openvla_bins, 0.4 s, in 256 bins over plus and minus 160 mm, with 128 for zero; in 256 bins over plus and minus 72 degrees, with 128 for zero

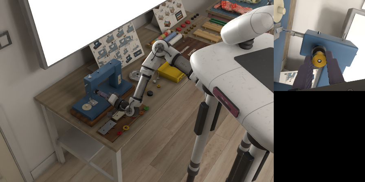R -203 17 1623, -80 -40 45, -29 -40 -87, 23. Base. Camera 1266, 0 -75 -66

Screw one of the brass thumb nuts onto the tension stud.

128 128 128 66 98 163 39 128 128 128
